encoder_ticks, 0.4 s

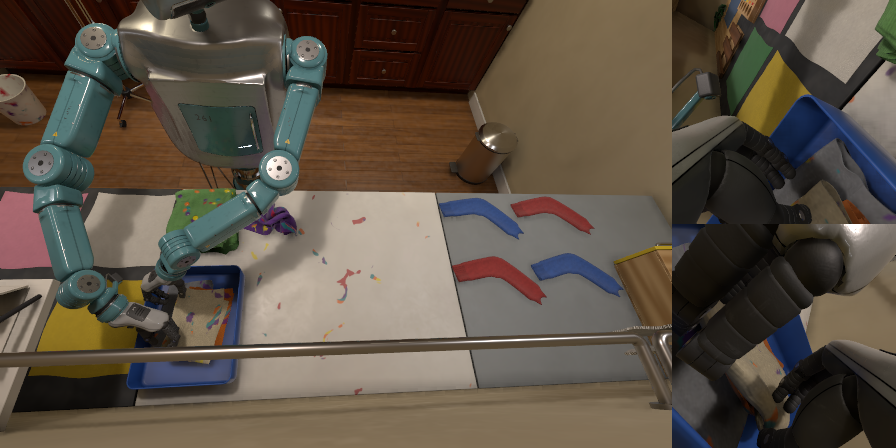R joints 77 20 -81 44 115 -39 -94, 693 -122 66, 49 4 -87, 7 99 9, 28, tips 15 26 124, 21 69 125, 4 69 125. L joints 79 -7 -86 48 74 -48 -34, 579 -120 63, 28 13 -95, -13 99 9, 28, tips 15 -25 124, 21 -68 125, 4 -69 125. Torso joints 299. Base. Camera 782 239 905, -44 10 -89, 4 100 9
2926,2280,1130,2549,3356,1604,982,28,15,26,124,21,69,125,4,69,125,2949,1963,1075,2596,2886,1506,1661,28,15,-25,124,21,-68,125,4,-69,125,299,0,0,2048

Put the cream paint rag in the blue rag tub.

2981,2354,1059,2714,3313,1644,1132,28,15,26,124,21,69,125,4,69,125,2998,2024,1048,2744,2872,1476,1778,28,15,-25,124,21,-68,125,4,-69,125,298,0,0,2048
